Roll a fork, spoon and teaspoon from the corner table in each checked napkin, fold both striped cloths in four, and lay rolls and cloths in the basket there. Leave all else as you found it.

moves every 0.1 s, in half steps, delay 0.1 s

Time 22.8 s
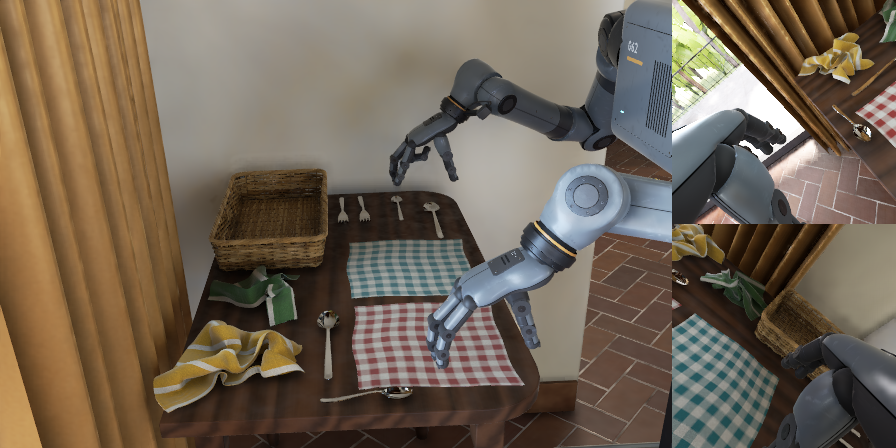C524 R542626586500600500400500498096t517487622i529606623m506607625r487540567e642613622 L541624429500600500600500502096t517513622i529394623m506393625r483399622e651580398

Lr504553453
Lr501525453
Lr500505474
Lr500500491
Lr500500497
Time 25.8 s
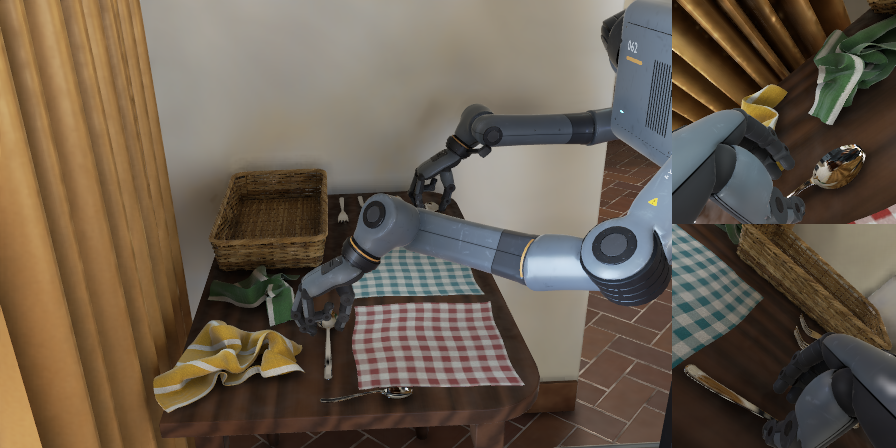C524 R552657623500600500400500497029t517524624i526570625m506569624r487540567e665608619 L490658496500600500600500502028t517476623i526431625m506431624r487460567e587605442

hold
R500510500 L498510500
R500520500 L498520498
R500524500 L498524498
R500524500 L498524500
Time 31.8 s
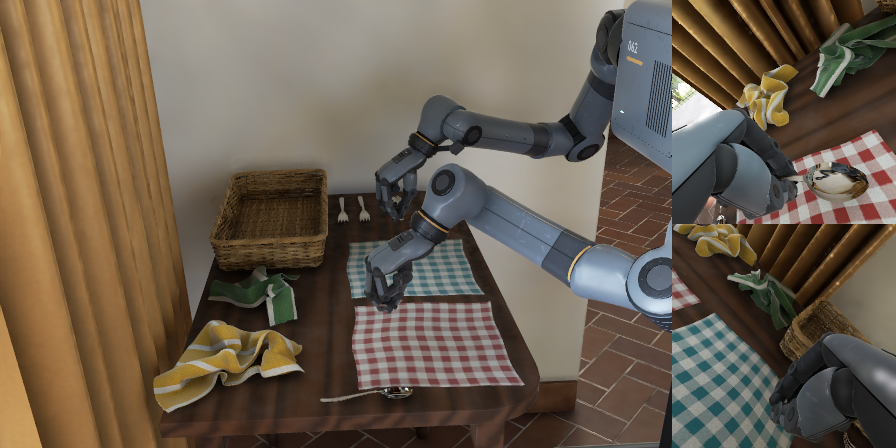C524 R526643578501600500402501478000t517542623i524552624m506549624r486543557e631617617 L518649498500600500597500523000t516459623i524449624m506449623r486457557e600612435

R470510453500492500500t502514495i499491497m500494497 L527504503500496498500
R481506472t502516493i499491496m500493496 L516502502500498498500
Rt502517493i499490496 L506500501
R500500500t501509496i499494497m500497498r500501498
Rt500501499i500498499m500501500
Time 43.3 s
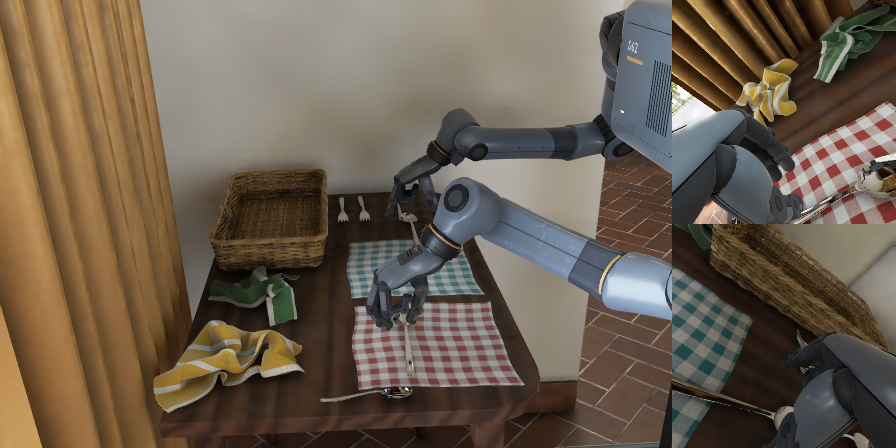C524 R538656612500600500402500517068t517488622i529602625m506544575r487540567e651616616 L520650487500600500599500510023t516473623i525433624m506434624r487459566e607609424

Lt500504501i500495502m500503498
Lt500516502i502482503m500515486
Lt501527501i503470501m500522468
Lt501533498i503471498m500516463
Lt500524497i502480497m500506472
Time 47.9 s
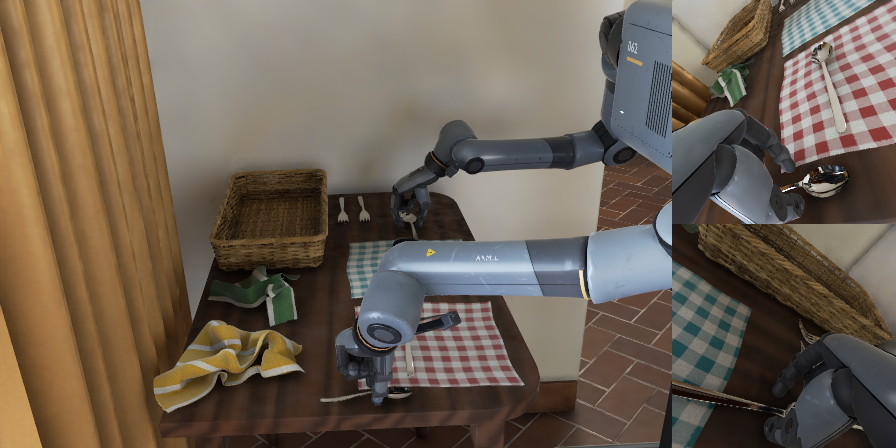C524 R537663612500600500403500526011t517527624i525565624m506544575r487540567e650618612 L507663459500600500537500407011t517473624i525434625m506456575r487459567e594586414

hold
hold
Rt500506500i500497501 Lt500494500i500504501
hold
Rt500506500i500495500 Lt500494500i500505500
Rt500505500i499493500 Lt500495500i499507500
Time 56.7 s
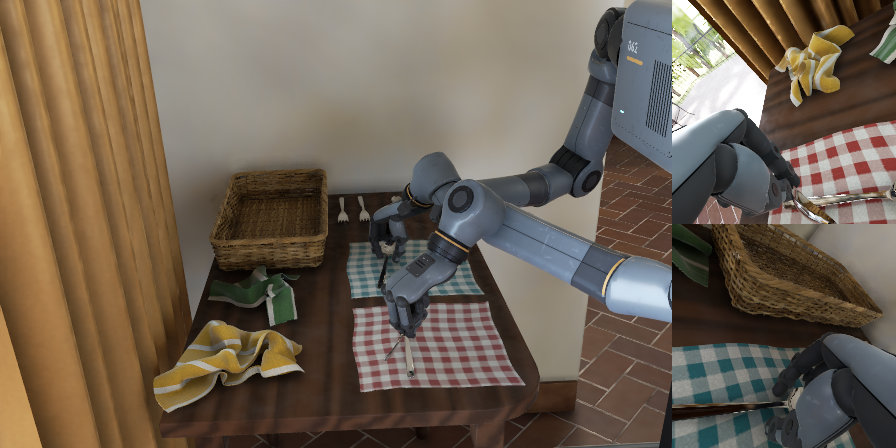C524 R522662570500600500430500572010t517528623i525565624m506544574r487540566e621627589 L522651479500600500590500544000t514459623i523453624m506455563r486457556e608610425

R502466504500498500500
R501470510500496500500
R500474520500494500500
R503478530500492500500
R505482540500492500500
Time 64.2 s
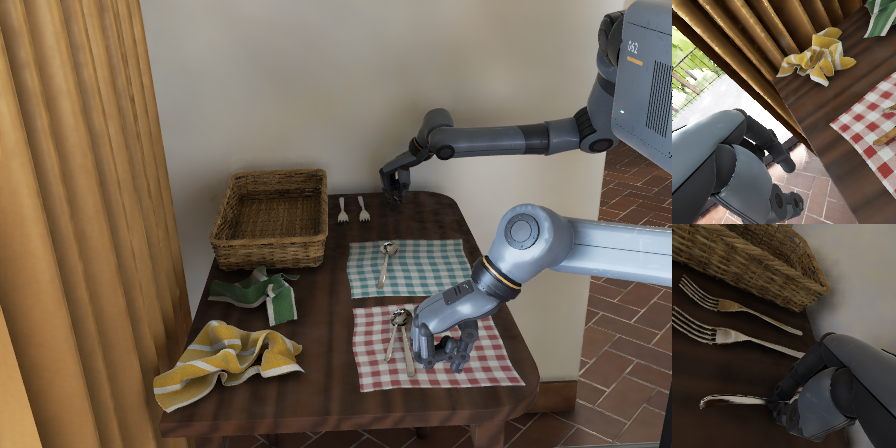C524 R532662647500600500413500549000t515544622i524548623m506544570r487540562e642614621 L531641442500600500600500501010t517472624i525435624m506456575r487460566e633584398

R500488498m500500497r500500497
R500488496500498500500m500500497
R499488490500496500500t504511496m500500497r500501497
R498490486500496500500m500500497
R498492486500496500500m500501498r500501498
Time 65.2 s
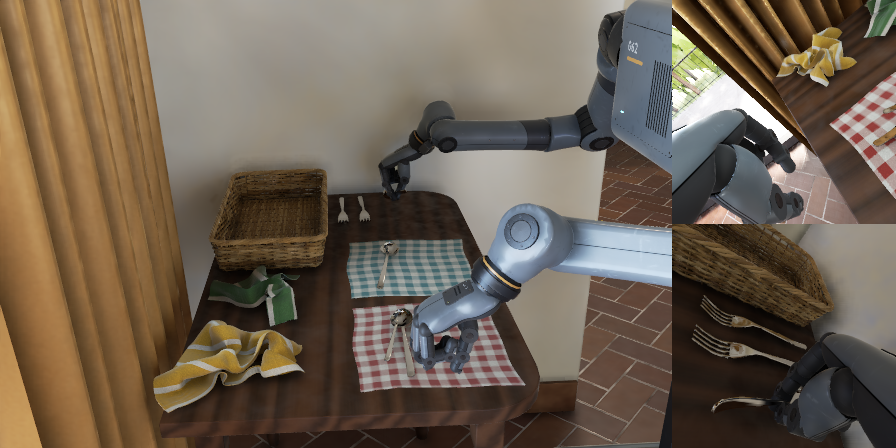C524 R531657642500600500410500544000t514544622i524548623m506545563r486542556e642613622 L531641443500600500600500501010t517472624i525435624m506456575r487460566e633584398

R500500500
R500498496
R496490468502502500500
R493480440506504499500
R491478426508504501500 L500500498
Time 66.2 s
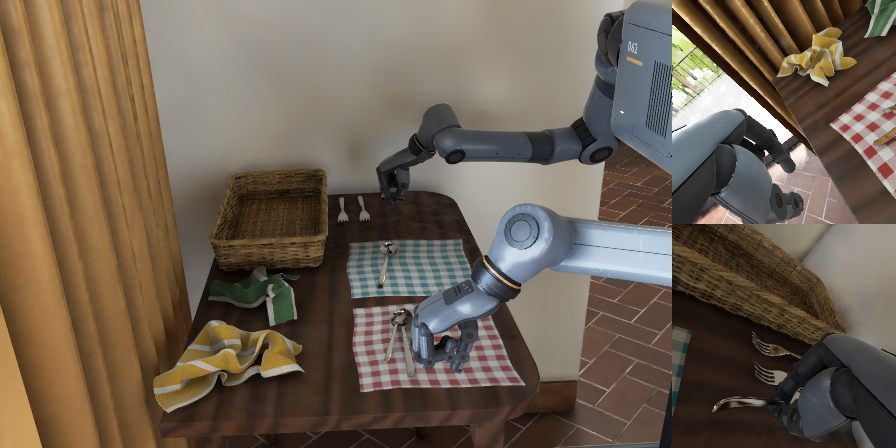C524 R528651617500600508412496548000t514544622i524548623m506545563r486542556e638618615 L531641442500600500600500501010t517472624i525435624m506456575r487460566e633584398

R488500415506502499500
R488502411506504499500
R485504409506502499500
R486504411506502499500e462512464
R488504415506502501500e462508466
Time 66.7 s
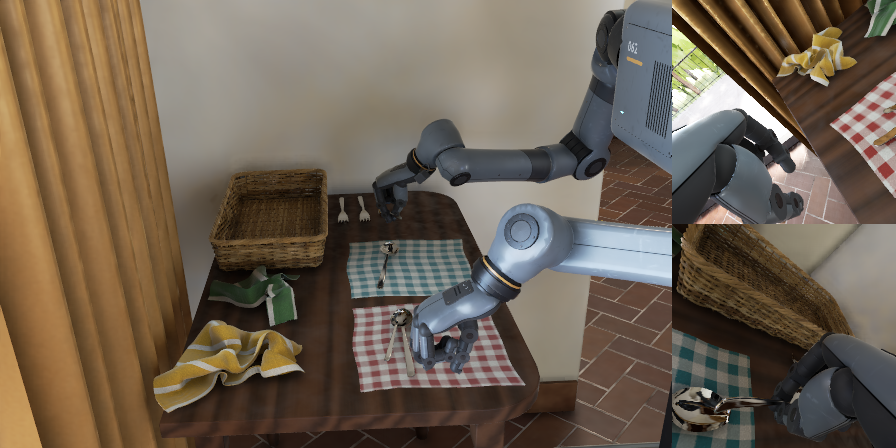C524 R525652594500599514414493550000t514544622i524548623m506545563r486542556e630623606 L531641442500600500600500501010t517472624i525435624m506456575r487460566e633584398

R489504423506502501500
R492506434506502499500
R494506448506502499500
R496508464
R499510476502502500500
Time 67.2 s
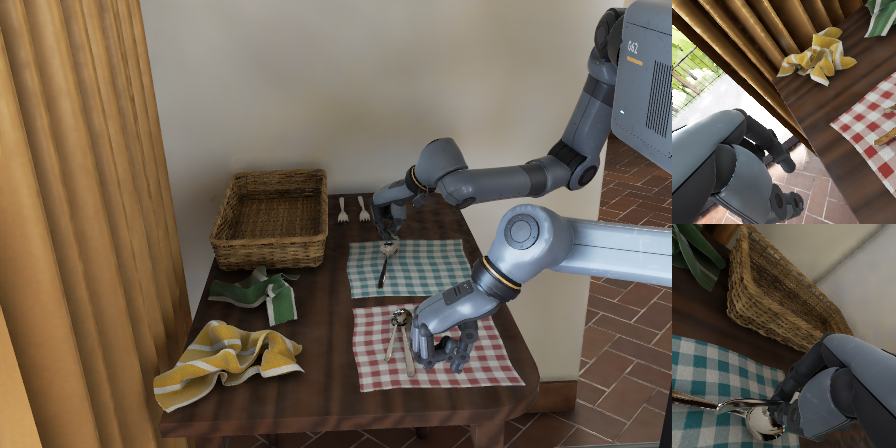C524 R522653575500598520415489551000t514544622i524548623m506545563r486542556e621625596 L531641442500600500600500501010t517472624i525435624m506456575r487460566e633584398

R500514484
R500516486
R501520490
R501520494
R502514498
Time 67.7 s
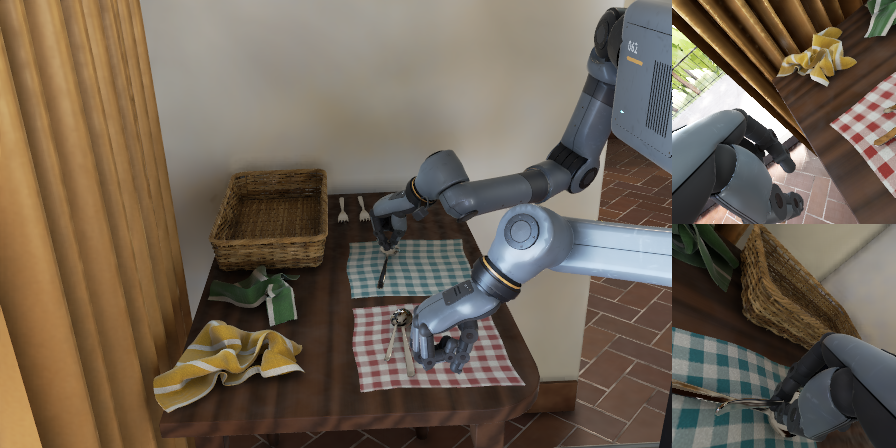C524 R522658571500598521415489552000t514544622i524548623m506545563r486542556e620626593 L531641442500600500600500501010t517472624i525435624m506456575r487460566e633584398

hold
hold
hold
Rt502505498i499495497
Rt501500500i500499500
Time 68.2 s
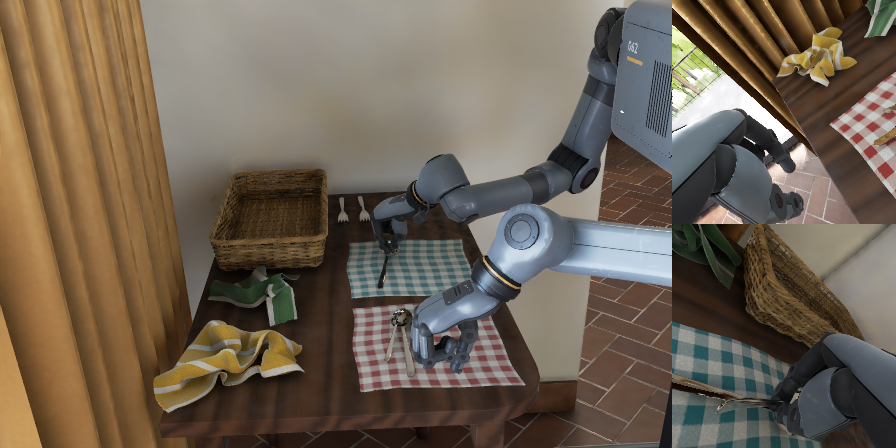C524 R522659571500598521415489552000t514544622i524548623m506545563r486542556e621626593 L531641442500600500600500501010t517472624i525435624m506456575r487460566e633584398

Rt500499500i500501500
Rt500499500i500501500
Rt502492500i501508500m500499505r500499504
Rt503487501i501514501m500500506r500498506
Rt503488501i501513501m500500506r500498507
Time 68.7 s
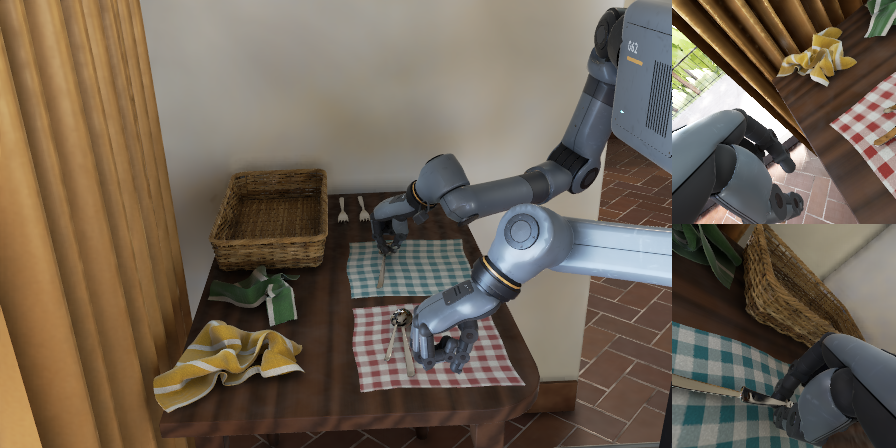C524 R522659571500598521415489552000t514538622i524554624m506544566r487542559e621626593 L531641442500600500600500501010t517472624i525435624m506456575r487460566e633584398

Rt502492501i501508501m500500506r500499505
Rm500500505r500500504
Ri500502500m500500504
Ri500501500
Rr500500501
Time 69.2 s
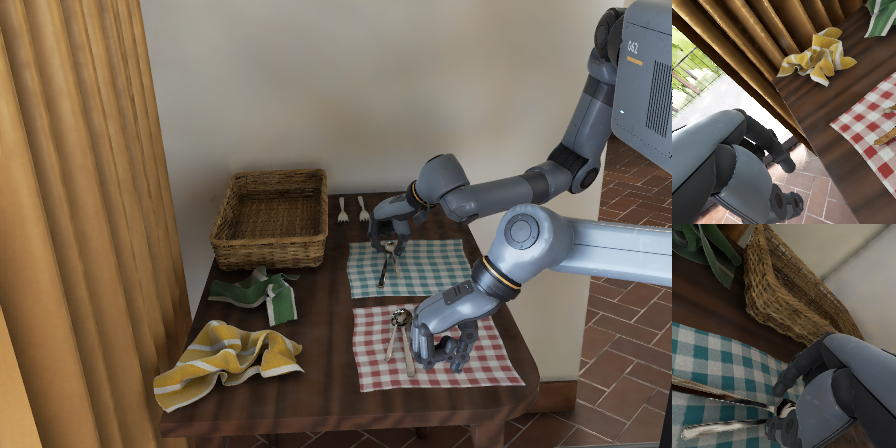C524 R522659571500598521415489552011t517528623i525565625m506544574r487540566e621626593 L531641442500600500600500501010t517472624i525435624m506456575r487460566e633584398

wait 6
R500480500
R500464502
R498466504498500500500
R497478508496498500500
R497486527492498501500
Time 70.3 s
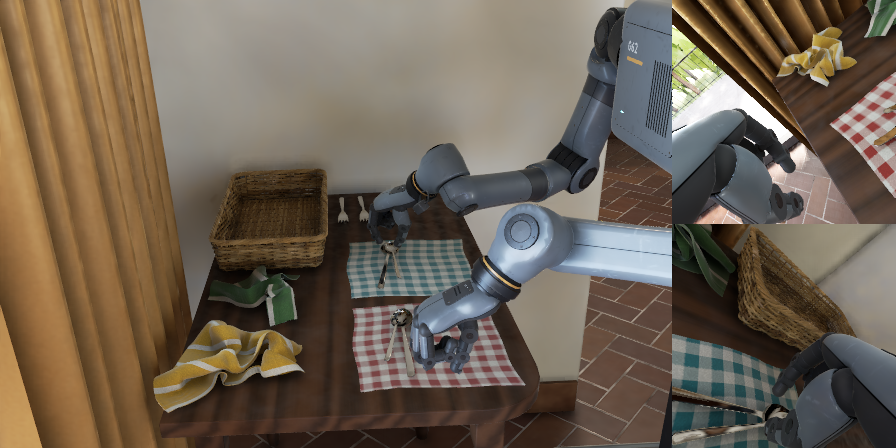C524 R522653572500598520415489552011t517527623i525565625m506544575r487540567e620626593 L531641442500600500600500501010t517472624i525435624m506456575r487460566e633584398

R495492545490498499500e509494529
R491494563490498499500
R489494578490500499500
R486496590490500501500
R485496598490498501500
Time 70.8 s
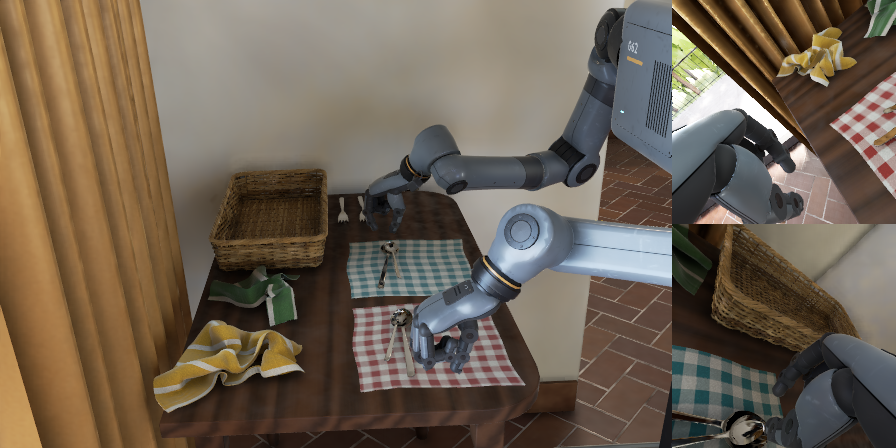C524 R520651587500599511414495551011t517527623i525565625m506544575r487540567e624624602 L531641442500600500600500501010t517472624i525435624m506456575r487460566e633584398

R486496600490498499500
R485496598492498499500e505482542
R487498592492498501500
R486500588492498501500
R487506580
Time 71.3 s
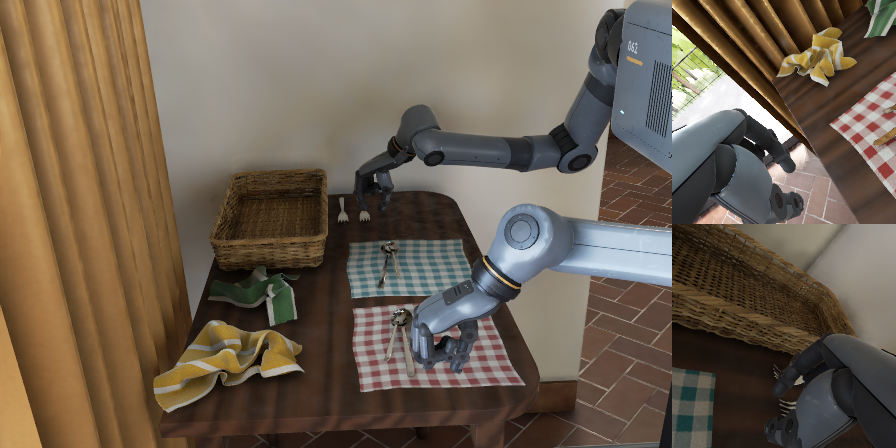C524 R516650611500600502413499550011t517527623i525565625m506544575r487540567e625620610 L531641442500600500600500501010t517472624i525435624m506456575r487460566e633584398

R486510572498500500500
R486518570
R486526570500498502500
R486532570
R487532564
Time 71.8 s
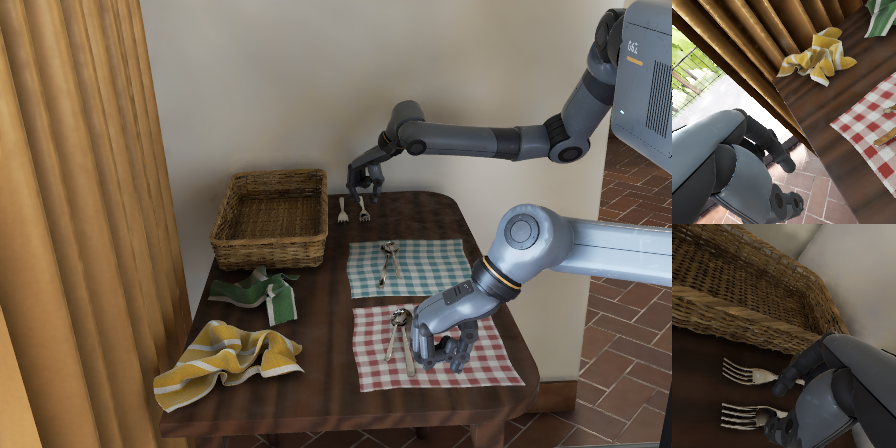C524 R512654632500600500413500549011t517527623i525565625m506544575r487540567e623617616 L531641442500600500600500501010t517472624i525435624m506456575r487460566e633584398

R492520539
hold
hold
hold
hold
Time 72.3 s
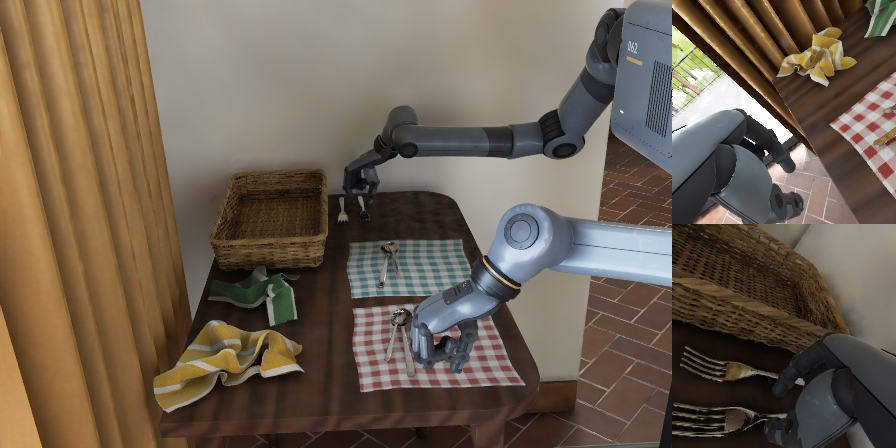C524 R511659641500600500413500549011t517527623i525565625m506544575r487540567e621615618 L531641442500600500600500501010t517472624i525435624m506456575r487460566e633584398

hold
R500506500
R500512500
R500514500
R500514500
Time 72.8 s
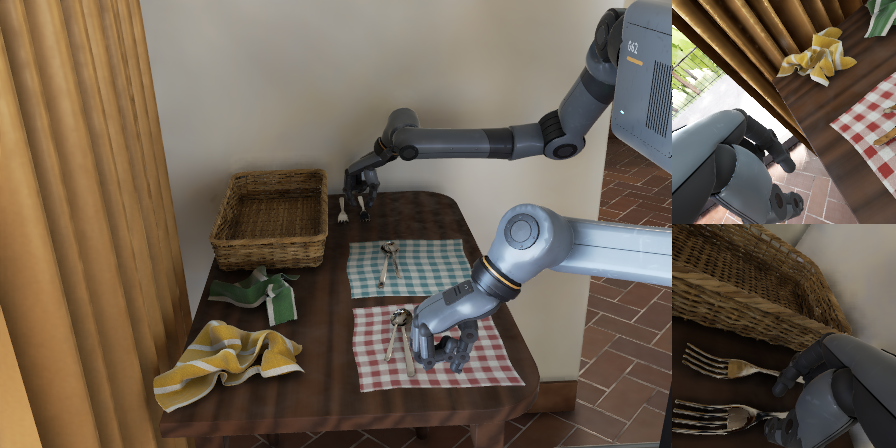C524 R511661641500600500413500549011t517527623i525565625m506544575r487540567e621615617 L531641442500600500600500501010t517472624i525435624m506456575r487460566e633584398

R500514500
R500512500
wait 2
R500500500
hold
Rt500503500i500498500
Rt500505500i499496500
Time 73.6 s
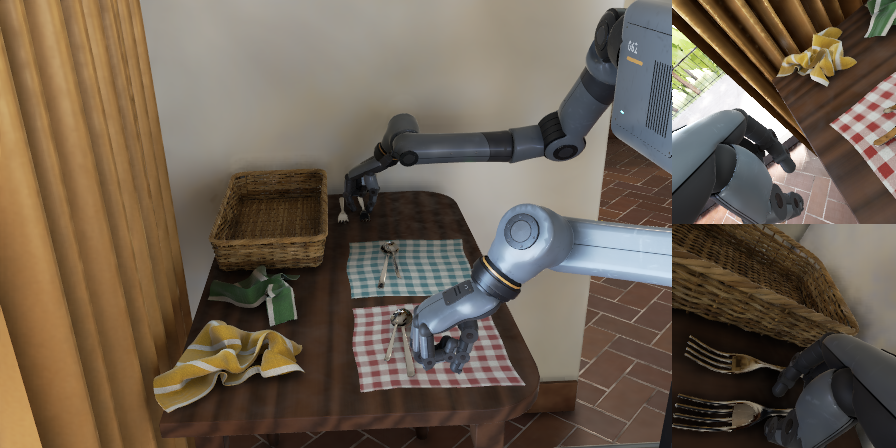C524 R511663641500600500413500549011t517527623i525565625m506544575r487540567e621616616 L531641442500600500600500501010t517472624i525435624m506456575r487460566e633584398

hold
Rt500504500i499496500
Rt500504500i499496500
Rt500504500i499495500
Rt500504500i499495500
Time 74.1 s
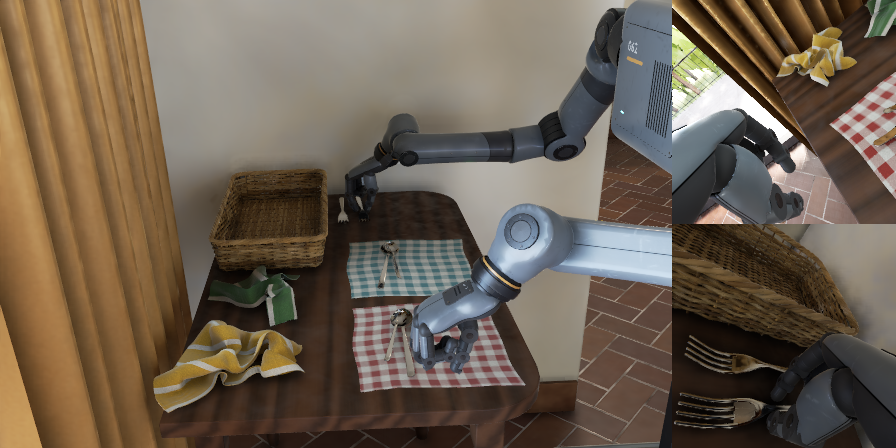C524 R511663641500600500413500549001t517534624i525559625m506544575r487540567e621616616 L531641442500600500600500501010t517472624i525435624m506456575r487460566e633584398

Rt500504500i499495500
Rt500504500i499495500
Rt501503499i500496498
Rt501509497i499491496m500500497r500500497
Rt502515494i499486493
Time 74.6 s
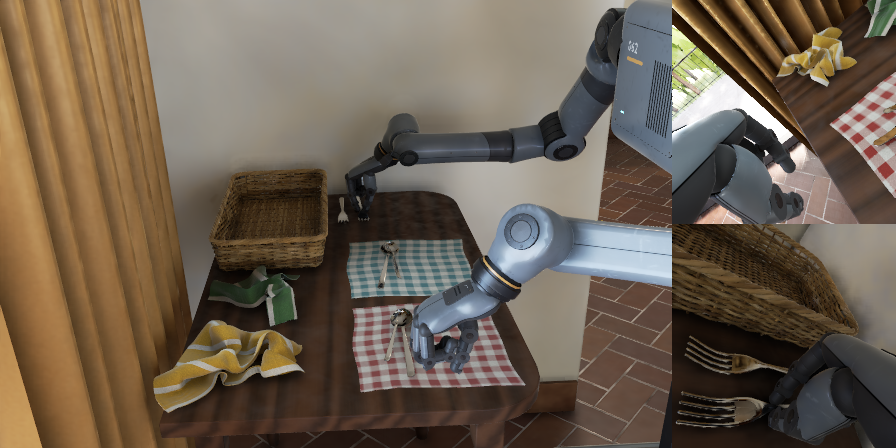C524 R511663641500600500413500549000t516537624i524555625m506544575r487540567e621616616 L531641442500600500600500501010t517472624i525435624m506456575r487460566e633584398

Rm500500497r500500497
Rt504515495i499485494m500500497r500500497
Rm500500497r500500497
Rm500500497r500500497
Rm500500497r500500497
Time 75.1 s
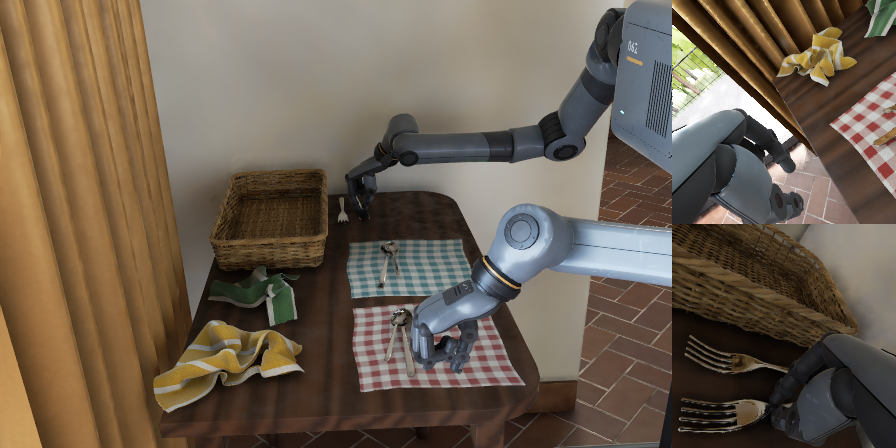C524 R511663641500600500413500549000t515539623i524553625m506544569r487540561e621616616 L531641442500600500600500501010t517472624i525435624m506456575r487460566e633584398

hold
Rm500500497r500501498
hold
Rm500500497r500501498
hold
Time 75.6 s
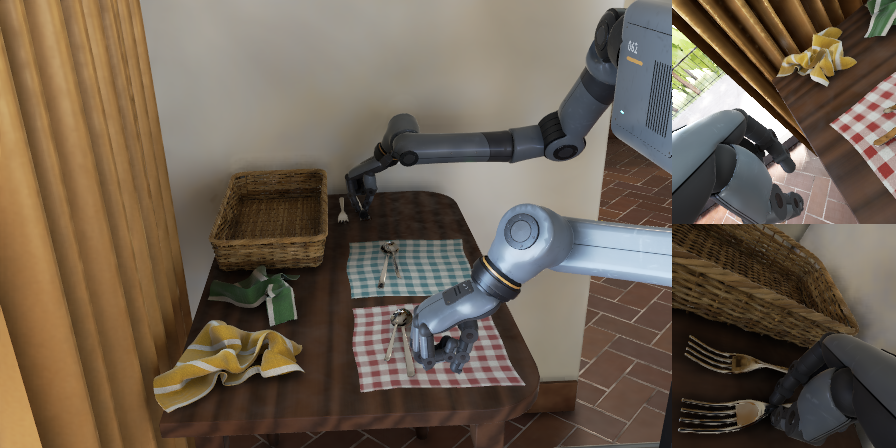C524 R511663641500600500413500549000t515539623i524553625m506544565r487541558e621616616 L531641442500600500600500501010t517472624i525435624m506456575r487460566e633584398

hold
Rt506514495m500501499r500501499
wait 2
R500494500
R500488500
R500486500
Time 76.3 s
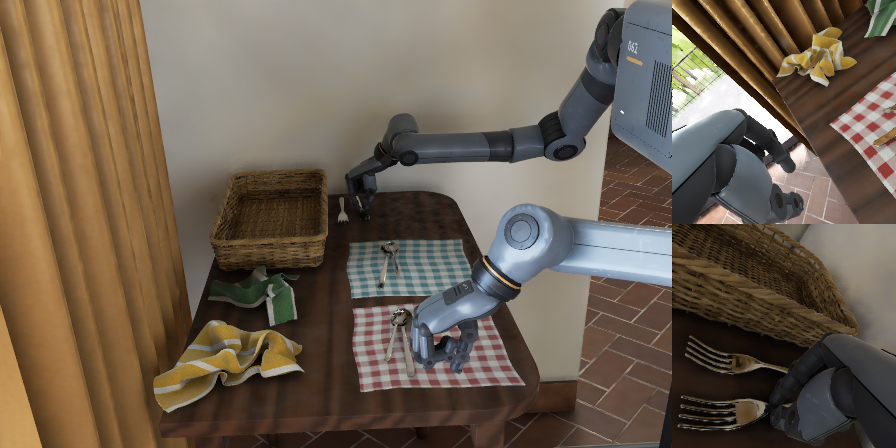C524 R511663641500600500413500549000t515539623i524554625m506545563r486543556e621616617 L531641442500600500600500501010t517472624i525435624m506456575r487460566e633584398

R500488498
R502488496
R502488496
R503490494
R505490491
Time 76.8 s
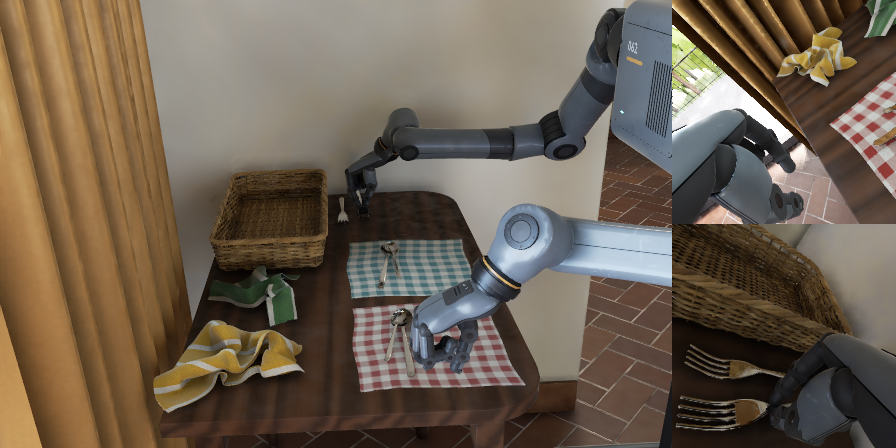C524 R511660640500600500413500549000t515539623i524554625m506545563r486543556e621616617 L531641442500600500600500501010t517472624i525435624m506456575r487460566e633584398

R507490489
R507492487
R506494485
R506494485e504498504
R503496490
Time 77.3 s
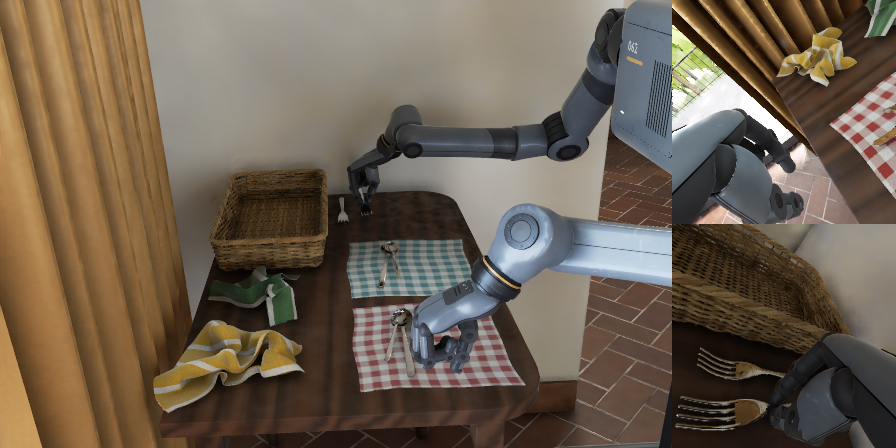C524 R512657637499600500413500549000t515539623i524554625m506545563r486543556e623616617 L531641442500600500600500501010t517472624i525435624m506456575r487460566e633584398

hold
hold
hold
R507490471502500500500
R511478440502502500500
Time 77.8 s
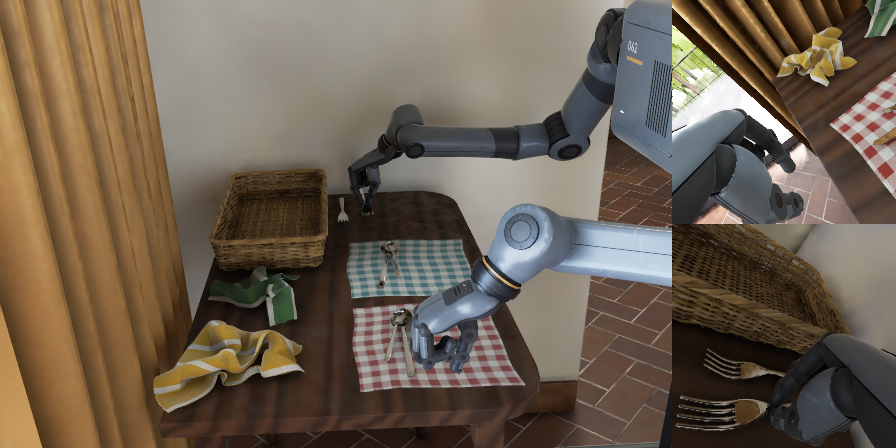C524 R513656634500600500413500549000t515539623i524554625m506545563r486543556e624616617 L531641443500600500600500501010t517472624i525435624m506456575r487460566e633584398

R514476426502502500500
R513480426504502500500
R512484428
R510488428502504500500
R510494426
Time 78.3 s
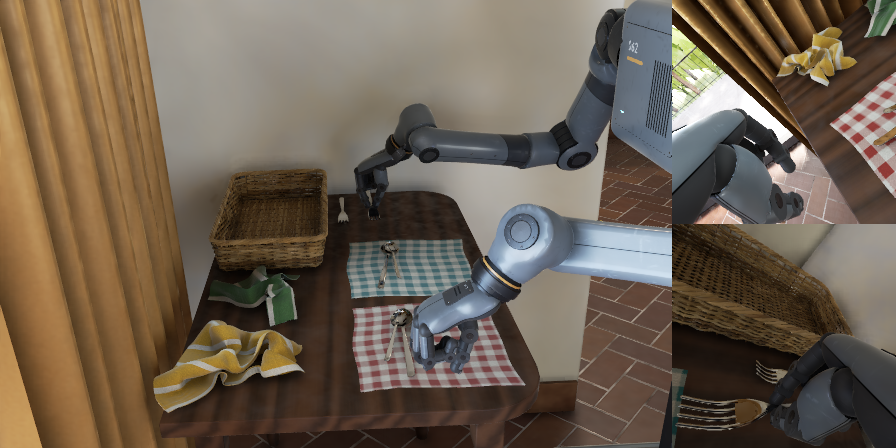C524 R516651614499600503414498551000t516539623i524554625m506545563r486543556e626621610 L531641442500600500600500501010t517472624i525435624m506456575r487460566e633584398

R509498422502500498500
R508500416504498498500e493510477
R510502412e493510475
R510504410502500500500t507514495i499485493e492512469
R510504410e488512465
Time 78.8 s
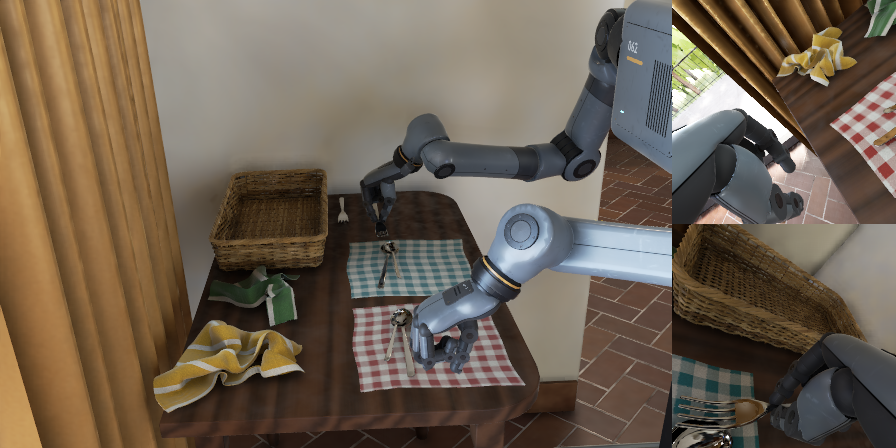C524 R519651593500600505414497551000t516539623i524554625m506545563r486543556e624623604 L531641442500600500600500501010t517472624i525435624m506456575r487460566e633584398

R508504412502498500500
R506504417502498500500
R506506427
R505506439502500500500t504515495
R505508453
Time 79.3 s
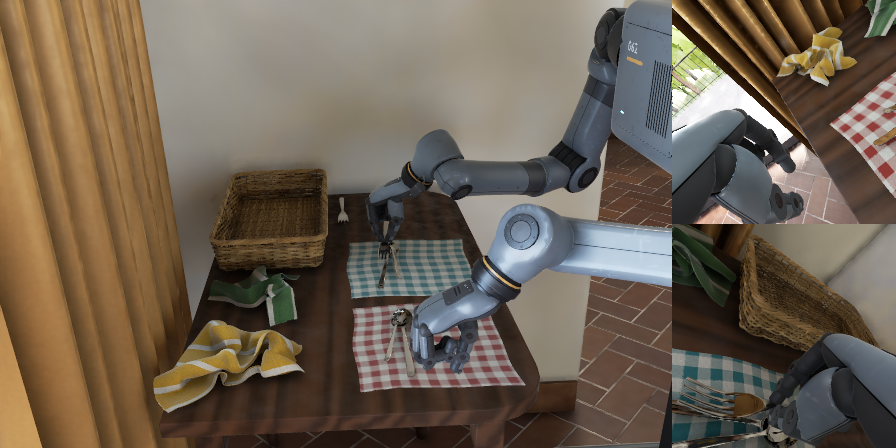C524 R521652571500600507414496550000t518538623i524554625m506545563r486543556e621626594 L531641442500600500600500501010t517472624i525435624m506456575r487460566e633584398

R504508465502498500500
R501508476
R500512484
R501516488
R501520490
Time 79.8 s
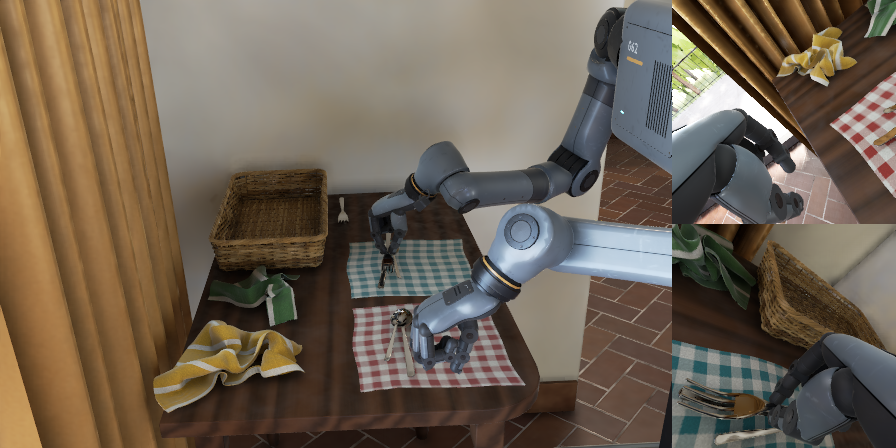C524 R521655563500600509413495550000t517538623i524554625m506545563r486543556e620627590 L531641442500600500600500501010t517472624i525435624m506456575r487460566e633584398

R501522492
R502520496t503515494
R502512498
hold
hold
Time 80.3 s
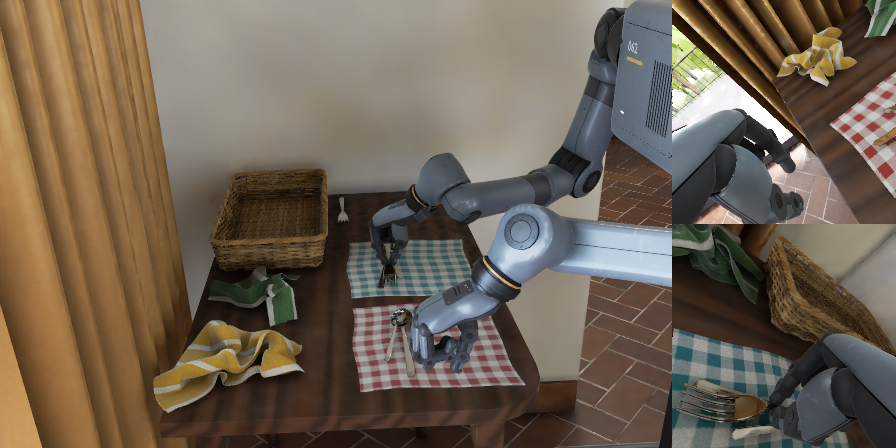C524 R521660561500600509413496549000t516538623i524554625m506545563r486543556e620627589 L531641442500600500600500501010t517472624i525435624m506456575r487460566e633584398

hold
Rt502507498i499492497
Rt500500501i500499500
Rt500499500i500501500
Rt500499500i500502500
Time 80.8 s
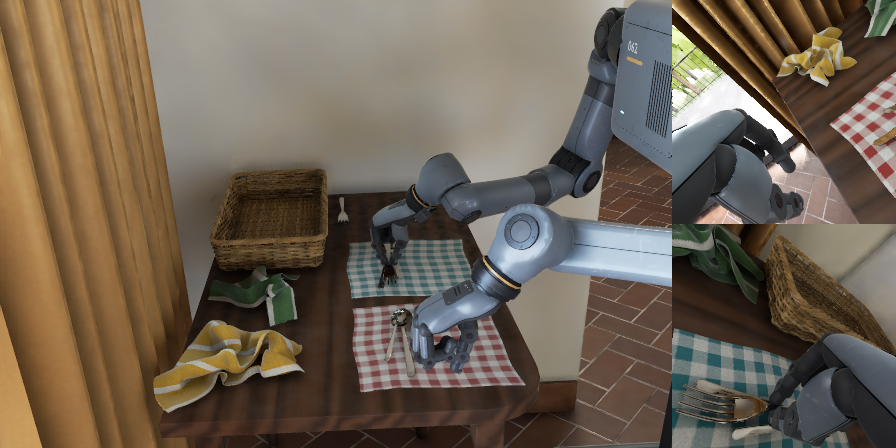C524 R521660561500600509413496549000t516536624i524555625m506545563r486543556e620627589 L531641442500600500600500501010t517472624i525435624m506456575r487460566e633584398

Rt500499499i500502499
Rt500498499i500502499
Rt501493500i501508500m500499504r500499504
Rm500500506r500499505
Rm500500506r500500506
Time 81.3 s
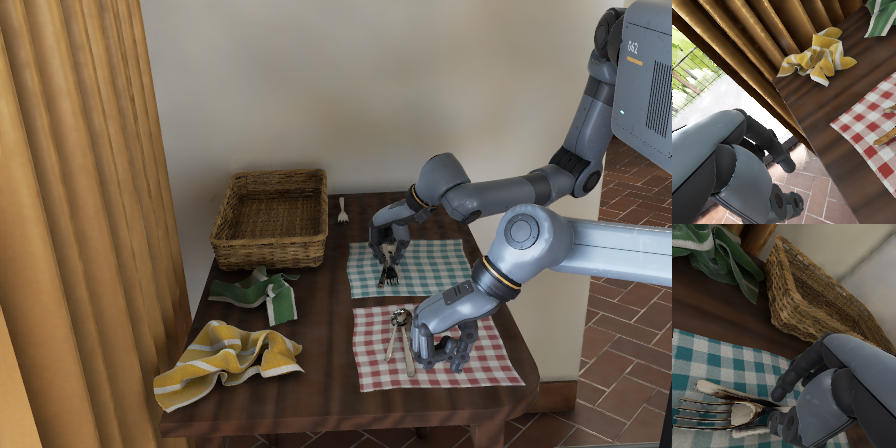C524 R521660561500600509413496549006t517530623i525562625m506544566r487542559e620627589 L531641442500600500600500501010t517472624i525435624m506456575r487460566e633584398

Rm500500506r500499506
Rt500499500i500501500m500500505
Rm500499504r500499503
Rm500499503
Rr500500501
hold
